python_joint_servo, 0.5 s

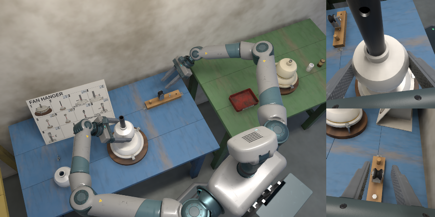R joints 94 51 -114 87 -44 38 -62, 708 -232 188, 24 67 -71, 94 -35 0, 45. L joints 80 41 -88 81 -52 73 -80, 629 137 208, -25 -66 -70, -94 35 0, 102. Torso joints 687. Base. Camera 31 469 1655, 34 -34 -88, -69 -72 2
right.servo_j([1.646, 0.896, -1.994, 1.520, -0.768, 0.658, -1.083])
right.gripper.move(0.045)
left.servo_j([1.404, 0.719, -1.529, 1.407, -0.908, 1.273, -1.394])
left.gripper.move(0.102)
torso.move(0.687)
base.move(0.000, 0.000, 0.000)

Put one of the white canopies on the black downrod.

right.servo_j([1.646, 0.897, -1.994, 1.521, -0.767, 0.658, -1.084])
left.servo_j([1.270, 0.681, -1.537, 1.326, -0.958, 1.208, -1.503])
left.gripper.move(0.092)
